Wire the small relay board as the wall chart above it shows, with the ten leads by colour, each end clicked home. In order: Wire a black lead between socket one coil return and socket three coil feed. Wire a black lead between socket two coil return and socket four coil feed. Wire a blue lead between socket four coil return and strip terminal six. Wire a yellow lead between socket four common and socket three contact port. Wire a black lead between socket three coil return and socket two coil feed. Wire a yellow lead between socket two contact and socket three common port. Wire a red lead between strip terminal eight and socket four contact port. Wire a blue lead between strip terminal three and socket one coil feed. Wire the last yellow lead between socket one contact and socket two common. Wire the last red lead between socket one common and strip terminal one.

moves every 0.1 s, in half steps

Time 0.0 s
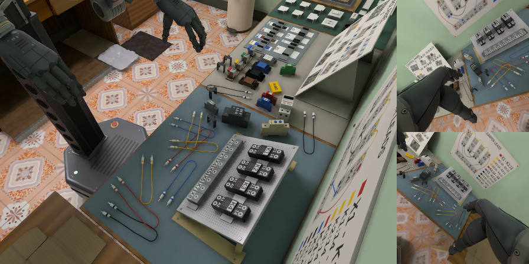C554 R419605363500600500590500456096t515488623i521606624m504606625r487607622l472604602e410579440 L486624426500600500410500544096t515512623i521394624m504394625r487393622l472396602e420620482

R497500501 L497498501
B503499499
B511498495
B522496489
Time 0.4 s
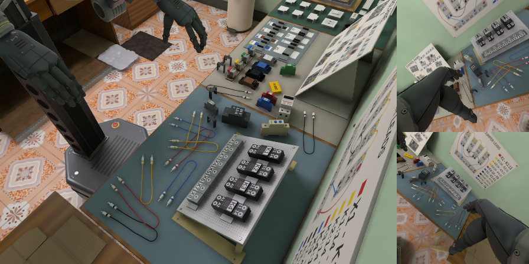C554 R419605362500600500589500455096t515488623i521606624m504606625r487607622l472604602e411579439 L487623423500600500411500545096t515512623i521394624m504394625r487393622l472396602e421620481

B532494484
B540492481
R505502493 B546491478
B551490476
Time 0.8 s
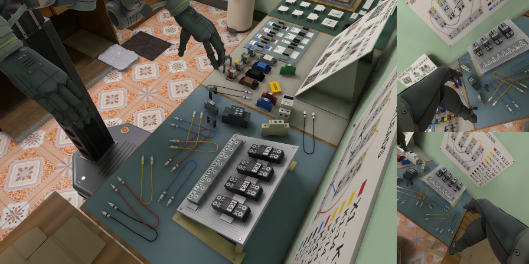C554 R429605346500600500586500450096t515488623i521606624m504606625r487607622l472604602e423579426 L500624403500600500414500550096t515512623i521394624m504394625r487393622l472396602e436620467

B552490475
L496498501 B551490475
B547490477
B542491480
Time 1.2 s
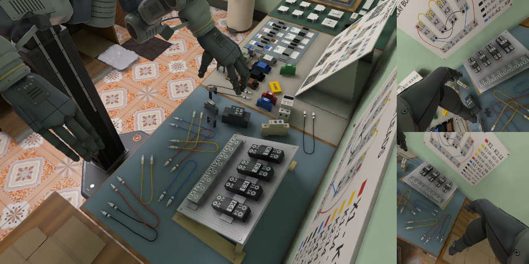C554 R438605327500600500583501444096t515488623i521606624m504606625r487607622l472604602e438579407 L513624379500600500417500556096t515512623i521394624m504394625r487393622l472396602e454620447

B535493483
B526496487
B515498492
hold
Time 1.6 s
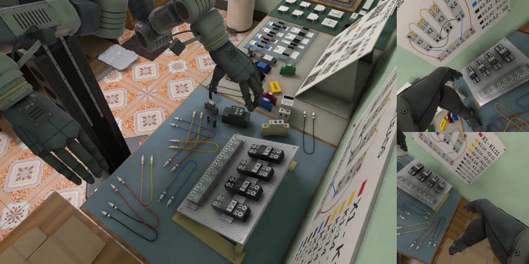C554 R442605318500600501581501441096t515488623i521606624m504606625r487607622l472604602e446579396 L518624368500600501419499559096t515512623i521394624m504394625r487393622l472396602e463620436

hold
hold
hold
hold
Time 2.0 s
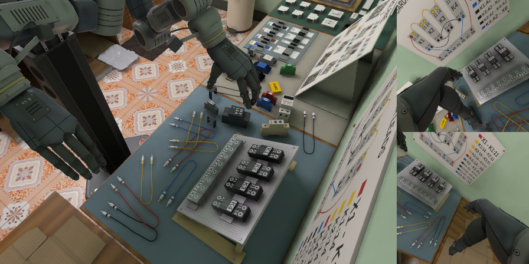C554 R441605320500600500581500441096t515488623i521606624m504606625r487607622l472604602e446579397 L517624369500600500419500559096t515512623i521394624m504394625r487393622l472396602e463620436

hold
hold
hold
hold
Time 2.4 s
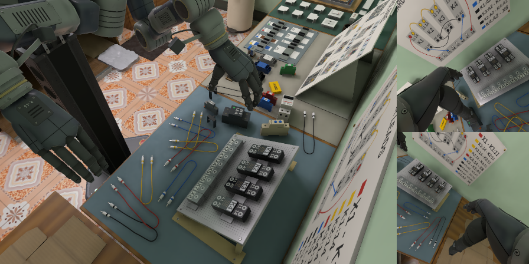C554 R441605319500600500581500441096t515488623i521606624m504606625r487607622l472604602e446579396 L518624368500600500419500559096t515512623i521394624m504394625r487393622l472396602e463620436

hold
R498502499
R500510500e501510498 L500510500e503510499
R498524499e500524500 L500524500e503524499
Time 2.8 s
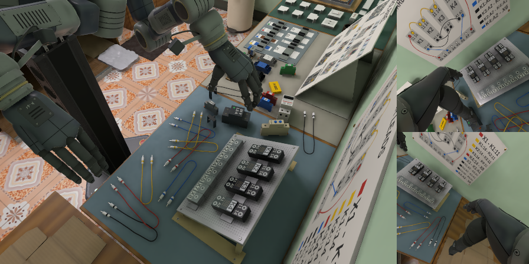C554 R441607319500600500581500441096t515488623i521606624m504606625r487607622l472604602e446580397 L518626369500600500419500559096t515512623i521394624m504394625r487393622l472396602e463620436

R497538501e500538500 L497538501e500536500
R497548501e497546503 L497548501e497542503
R497548501e497546503 L497548501e497544503
R497544501e497544501 L497544501e499542502
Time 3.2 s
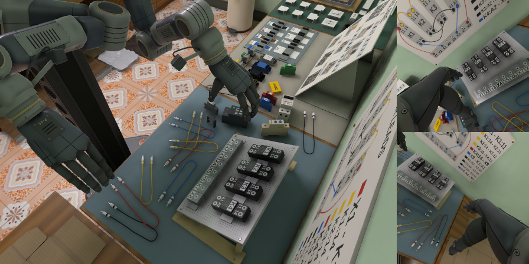C554 R441617319500600500581500441096t515488623i521606624m504606625r487607622l472604602e445589397 L518636369500600500419500559096t515512623i521394624m504394625r487393622l472396602e462629437

R499540502e500540500 L497540501e501540498
R499540502e500540500 L497540501e501540498
R497538501e501540498 L498536499e503540497
R497538501e501540498 L500538500e503540499
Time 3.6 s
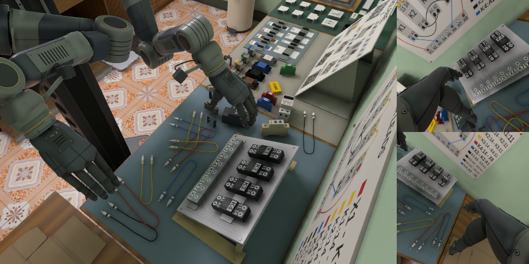C554 R441626319500600500581500441096t515488623i521606624m504606625r487607622l472604602e445598397 L518645368500600500419500559096t515512623i521394624m504394625r487393622l472396602e462638437

R497538501e501540498 L499538502e501540498
R497534501e503538499 L497536501e501540496
R497524501e506532494 L497524501e506536494
hold
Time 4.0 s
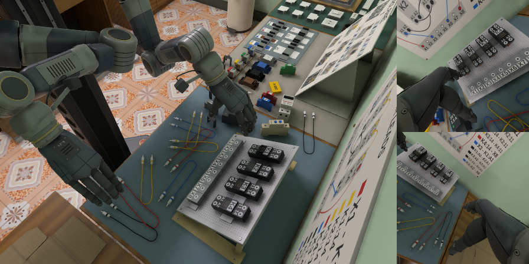C554 R441632319500600500581500441096t515488623i521606624m504606625r487607622l472604602e446606397 L518652369500600500419500559096t515512623i521394624m504394625r487393622l472396602e463647436

R498502499
hold
hold
hold
hold
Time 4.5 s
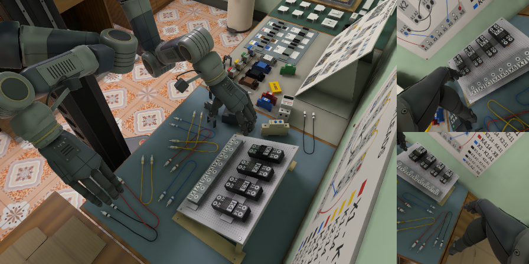C554 R441632319500600500581500441096t515488623i521606624m504606625r487607622l472604602e446607396 L518651369500600500419500559096t515512623i521394624m504394625r487393622l472396602e463647436

R500498500
R502490494498502495500
R507480486495506490500e502506490
R513470477492508487500e502512484
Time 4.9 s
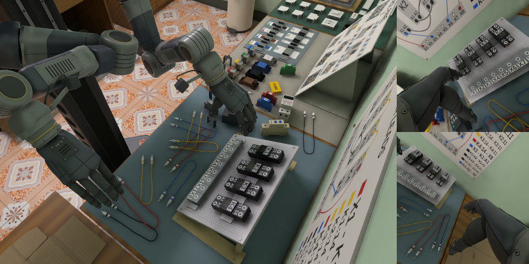C554 R443629317505600498579495439096t515488623i521606624m504606625r487607622l472604602e446607395 L518651369500600500419500559096t515512623i521394624m504394625r487393622l472396602e463647436

R517460470489510483500e501514479
R521446465487512476500e503514474
R524436464487512472500e503514467
R526424463486512469500e501518462
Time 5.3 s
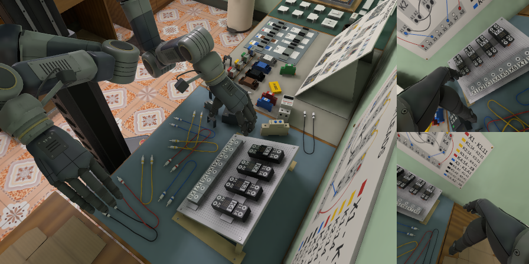C554 R449617308522597487571476433096t515488623i521606624m504606625r487607622l472604602e447610389 L518651369500600500419500559096t515512623i521394624m504394625r487393622l472396602e463647436

R527414465483510466500e498520459
R528404470482506462500e498524453
R529396479483504460500e495524449
R531390490483500458500e491526448
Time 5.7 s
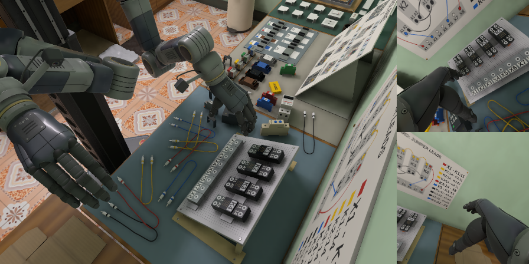C554 R456595302546585474557449435096t515488623i521606624m504606625r487607622l472604602e447614379 L518651369500600500419500559096t515512623i521394624m504394625r487393622l472396602e463647436

R533388503483494458500e488526445 L497500501
R534390519485488460500e485528441
R538396537488482462500e479530439
R540408555491474465500e474532437
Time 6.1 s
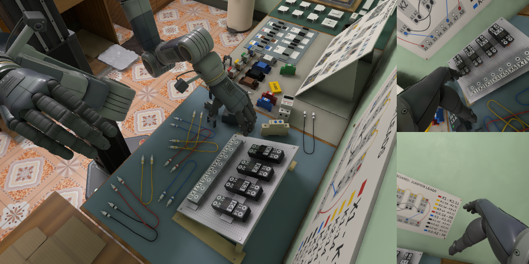C554 R465571307571565473545429447096t515488623i521606624m504606625r487607622l472604602e444620366 L518652369500600500419500559096t515512623i521394624m504394625r487393622l472396602e463647436

R538424571495468473500e469530438
R539442586499464478500e464530440
R536462596503460486500e460528439
R531476596505458493500e459522436
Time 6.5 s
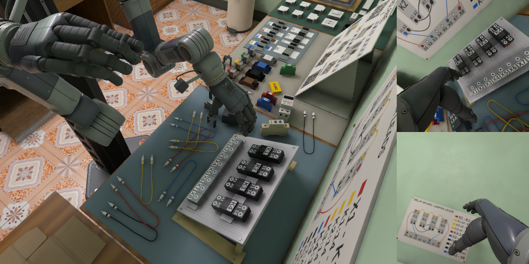C554 R474560326583555494549423459096t515488623i521606624m504606625r487607622l472604602e437625352 L518652369500600500419500559096t515512623i521394624m504394625r487393622l472396602e463647436

R522484587504462499500e459512430
R511488570499468504500e459500419
R504494555495474509500e457490414
R501504543493478512500e452482415
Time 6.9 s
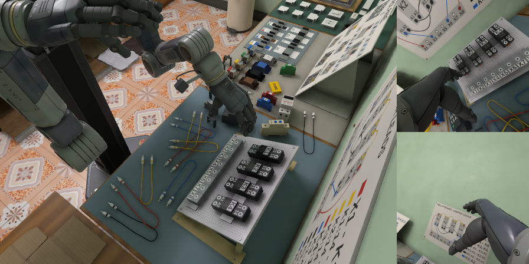C554 R477559341580560511560425472096t515488623i521606624m504606625r487607622l472604602e429625336 L518652369500600500419500559096t515512623i521394624m504394625r487393622l472396602e463647436

R500518534493482519500e445480416
R499534527496486524500e437478422
R495548519501488528500e432478431
R491558512502492530500e429478438
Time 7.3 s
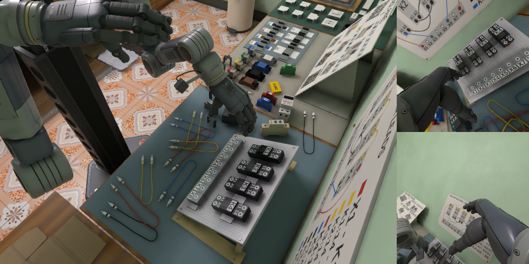C554 R476568346565574517576438480096t515488623i521606624m504606625r487607622l472604602e416620319 L518652369500600500419500559096t515512623i521394624m504394625r487393622l472396602e463647436

R488562504503496533500e427476444
R484564496507498534500e426474452
R480566491509500535500e428476459
R477566487509504535500e429476466
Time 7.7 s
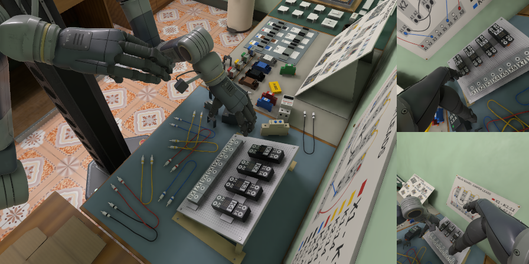C554 R472583345544587521589460478096t515488623i521606624m504606625r487607622l472604602e400615308 L518652369500600500419500559096t515512623i521394624m504394625r487393622l472396602e463647436

R475562487509506533500e434476472
R473558486513508530500e437478479
R471554487511508527500e442480485
R471548487510508525500e447482489
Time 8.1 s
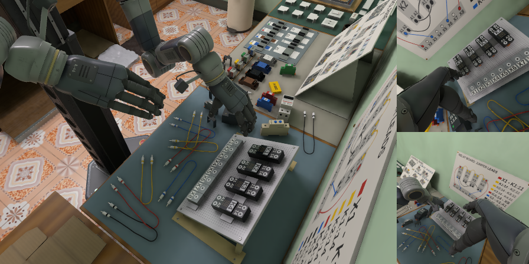C554 R465596342525593527594483471096t515488623i521606624m504606625r487607622l472604602e386610303 L518651368500600500419500559096t515512623i521394624m504394625r487393622l472396602e463647436

R472540488511508523500e456484493
R476534491510508519500e463486495
R481526495507506515500e472488494
R486518497505504510500e480490497
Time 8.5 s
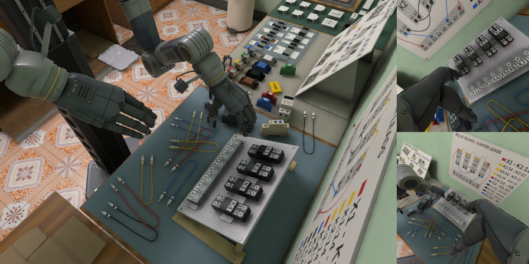C554 R460603340515593533594498465096t515488623i521606624m504606625r487607622l472604602e377608302 L518652368500600500419500559096t515512623i521394624m504394625r487393622l472396602e463647436

R490512498504504508500e487494500
Re494498500
hold
hold
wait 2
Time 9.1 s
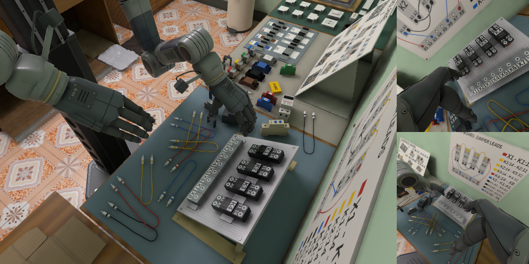C554 R459605339513593534593500464096t515488623i521606624m504606625r487607622l472604602e375607301 L518652368500600500419500559096t515512623i521394624m504394625r487393622l472396602e463647436

R499498504
R498498506
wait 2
R499498502
hold
Ri499500500m500493500r500499500
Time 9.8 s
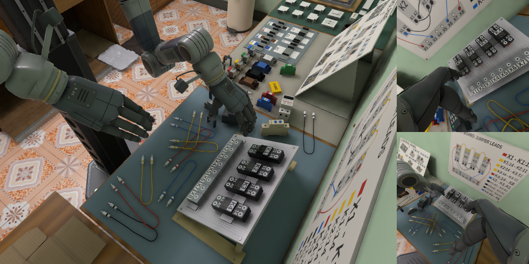C554 R459604340513593534593500464096t515488623i521606624m504606625r487607622l472604602e375607301 L518652368500600500419500559096t515512623i521394624m504394625r487393622l472396602e463647436

Ri497500500m500467494r500480501l501492504
Ri495500500m501444473r501448487l503463506
Ri495500500m502448456r502436457l507439486
Rm502470460r502456447l507444457
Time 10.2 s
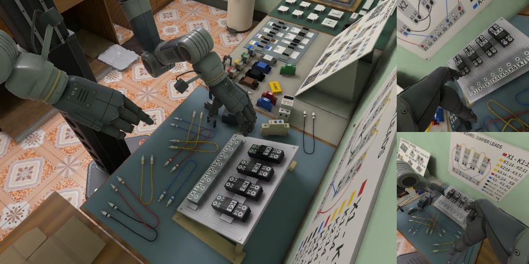C554 R459604340513593534593500464073t515488623i516605624m505548592r489546596l475553601e375607301 L518652368500600500419500559096t515512623i521394624m504394625r487393622l472396602e463647436

Rm501491477r502484459l505472452
Rm501498492r501498485l501496470
Rm500499494r500500498l500501493
Rr500500498l500500498
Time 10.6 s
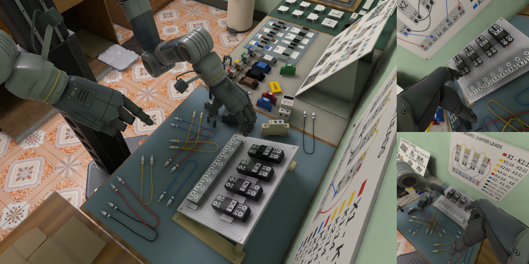C554 R459604340513593534593500464072t515488623i515605624m506543576r490540570l479539562e375607301 L518652368500600500419500559096t515512623i521394624m504394625r487393622l472396602e463647436

Rm500500497r500501497l500500498
Rl500500498
Rr500500498
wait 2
Li498500500m500512501r500507501l500501500
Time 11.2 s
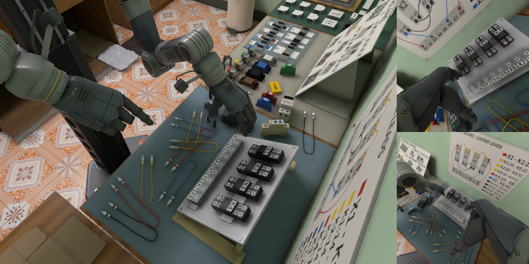C554 R459604340513593534593500464072t515488623i515605624m506543574r490540566l479539560e375607301 L518652368500600500419500559096t515512623i521394624m504394625r487393622l472396602e463647436

Li496500500m500543488r500533498l502518507
Li495500500m501559464r502562474l505549500
Li496500500m502546454r502556453l507563475
Lm502522464r503533451l505546453
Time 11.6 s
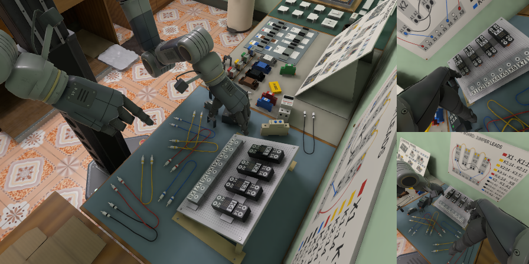C554 R459604340513593534593500464072t515488623i515605624m506543574r490540566l479539560e375607301 L518652368500600500419500559073t515512623i516395624m505454587r490457588l477455593e463647436

Lm501505484r502508471l503518460
Lm501502493l500501479
Lm500500495l501500496
Lr500499496l501499496
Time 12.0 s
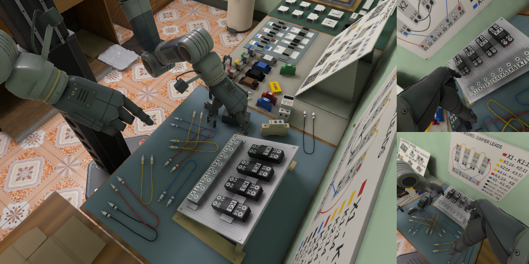C554 R459604340513593534593500464072t515488623i515605624m506543574r490540566l479539560e375607301 L518652368500600500419500559072t515512623i515395624m506456575r490460570l479462562e463647436

hold
Ll500499498
hold
R499500502t500505502i500490502 L496500505t500495501i500510501r500500499
R498506499499504502500t500512501i500483498 L486500514494504504500t500488501i500517499
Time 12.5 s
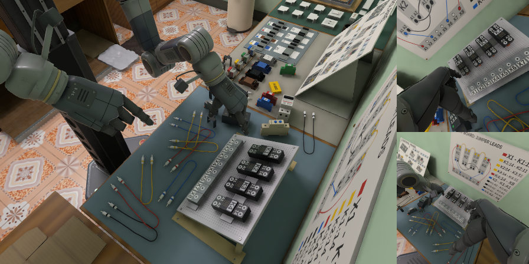C554 R459605340513593534593500464070t515488623i515604624m506543574r490540566l479539560e375607301 L518652369500600500419500559070t515511623i515397624m506456574r490459567l479461560e463647436

R495512496499510504500t500511501i500484497 L472500526490510509500i500516497
R492522493495518507500t500511499i500487489 L458500540486514514500t500489499i500514488
R490530488497526509500t500509495i501488485 L446500549483516517500t500489493i501512484
R488536485496530511500t500512488i501489487 L443502552481518518500t500487486i501510487
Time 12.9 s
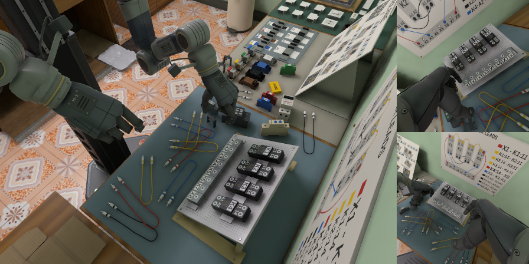C554 R458609337512594530588504452044t515503623i515581615m506543574r490540566l479539560e374607302 L509652376490599491425499567043t515496623i516419614m506456574r490460566l479461560e456650444

R489540483495532513500t500512484i501490493 L443502552481520518500t501488484i501510493
R490540481495532513500t501511487i501491498 L449502547483518517500t501489488i501510499
R490540481493532512500t501512492i501488500e504492495 L456502539486514516500t501488494i501511500
R489542483493532512500t501510497i501495500e505488493 L466502530489510513500t501490498i501505500
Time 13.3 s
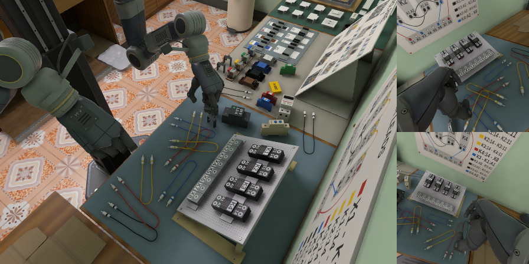C554 R456619333510596524573510432023t516518607i517569608m506543574r490540566l479539560e374607301 L497652385476595480435500576022t517481607i517432608m506456574r490460566l479461560e446652453

R489540483495532513500t501511499i501495500e503480491 L477500522493508508500t501492500i500501500
R490540481495532513500t501508500i501497500e505468487 L490500511t500494498i501508496m500500499r500500499l500500499
R488540481495534513500t501506500e507462486 Lt500502500i500502500m500500501r499500500l500501500
R487542483495532513500t500499499i500496498l500500499e511464487 Lt500499500m500500501
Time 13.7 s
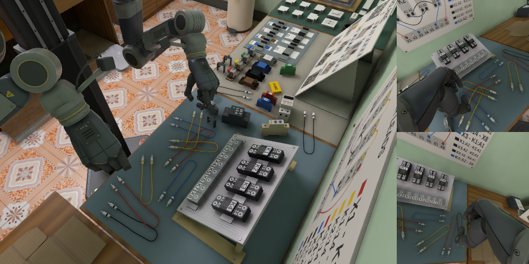C554 R453628328506598519553513416009t517529607i518564608m506543574r490540566l479539560e375601299 L494652387472593478437500578010t517473606i518438606m506456574r490460566l479461559e443652455

R490540481495532513500t501510494i503485492m500500497r500501498l500500498e517464487 Lt500498501m500500501
R490540481495532513500t500501500i499500500m499500500r500501500l500501500e522462487 Lt500496500i500501500
R490540481495532513500t500501500i499500501m500500501l500500501e527466491 Lt501488495i502512494m500500498r501500498l500499498
R489540483495532513500t500497503i498508504r500500501e529470491 Lt501499500i500499500m500500499r501500500l500499500
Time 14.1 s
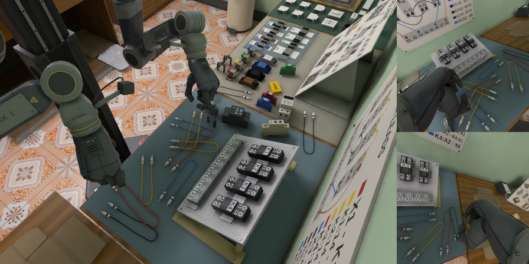C554 R451637323500599515530515406003t518533605i519559606m506543574r490541566l479539559e379593297 L494652387472593478437500578007t517469606i518439607m506457574r490460566l478461559e443652455

R489540483495532513500i499504501e534476495
R488542481495532513500e535478498 Lt500505502i499493503m500500501r500500501
R490542481495532513500e535480498
R490540481495532513500e537480498
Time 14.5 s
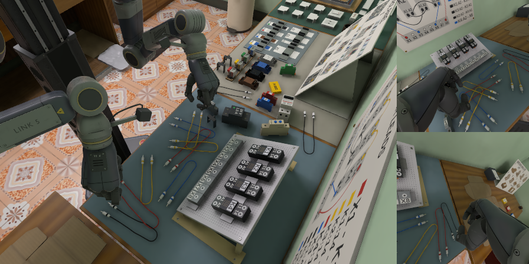C554 R448647319494599513504513401006t518532607i518563607m506543575r490541566l478539560e386588296 L494652387472593478437500578009t518470606i518436607m506457574r490460566l478461560e443652455

R490540481493532512500e537480498
R488540481496532511500e533484501
R490540481496534511500e535492504
R490540481495534513500e538494505
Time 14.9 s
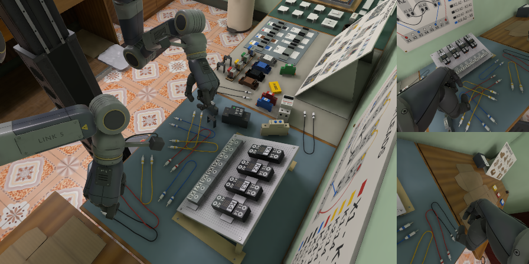C554 R446656314488599511479509403007t518532607i518563607m506543575r490541566l478539560e393585296 L494652387472593478437500578009t518470606i518436608m506457574r490460566l478461560e443652455

R490542481495532513500e538490505
R490538481496530511500e534494506
R491534484496526511500e527510508
R491524488497520508500e517514506
